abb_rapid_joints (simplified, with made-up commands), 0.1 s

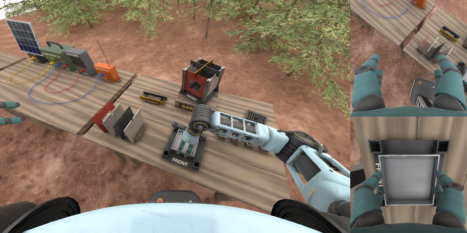R joints 51 36 -72 121 -122 90 -83, 366 -49 69, 6 15 -99, 94 -34 0, 105, tips 19 -59 131, 19 62 131, -19 63 131, -19 -60 132. L joints 105 131 -54 141 -75 94 -59, 271 441 381, 58 14 -80, 32 -95 6, 112, tips 19 66 131, 19 -66 131, -19 -66 131, -19 66 131. Torso joints 705. Base. Camera 126 2 596, 60 0 -80, 1 -100 0
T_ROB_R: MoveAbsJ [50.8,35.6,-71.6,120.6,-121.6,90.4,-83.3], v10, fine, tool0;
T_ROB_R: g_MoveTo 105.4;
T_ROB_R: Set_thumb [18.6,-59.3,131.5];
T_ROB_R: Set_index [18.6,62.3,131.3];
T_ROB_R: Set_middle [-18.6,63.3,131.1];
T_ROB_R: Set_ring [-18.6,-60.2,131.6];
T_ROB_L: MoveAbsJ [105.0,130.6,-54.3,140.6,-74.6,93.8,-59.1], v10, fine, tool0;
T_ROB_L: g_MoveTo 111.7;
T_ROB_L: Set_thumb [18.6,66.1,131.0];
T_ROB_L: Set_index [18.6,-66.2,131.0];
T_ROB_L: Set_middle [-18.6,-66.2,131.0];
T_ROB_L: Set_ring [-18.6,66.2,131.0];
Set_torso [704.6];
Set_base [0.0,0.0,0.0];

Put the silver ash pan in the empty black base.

T_ROB_R: MoveAbsJ [49.0,36.1,-72.9,119.4,-123.7,87.6,-83.9], v80, fine, tool0;
T_ROB_R: g_MoveTo 90.5;
T_ROB_R: Set_thumb [18.6,-26.3,133.3];
T_ROB_R: Set_index [18.6,7.4,130.3];
T_ROB_R: Set_middle [-18.6,9.0,131.0];
T_ROB_R: Set_ring [-18.6,-10.2,130.6];
T_ROB_L: MoveAbsJ [105.0,130.7,-54.3,140.6,-74.6,93.8,-59.2], v10, fine, tool0;
